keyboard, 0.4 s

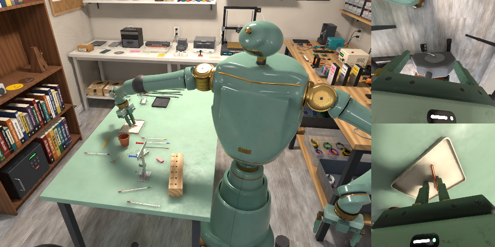R -338 830 1336, 28 96 -4, 52 -12 84, 22. L 526 829 562, 0 100 0, 90 0 -44, 110. Base. Camera 854, 0 53 85, 100 1 0

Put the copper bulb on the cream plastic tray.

R> a15 r70 w2 z13
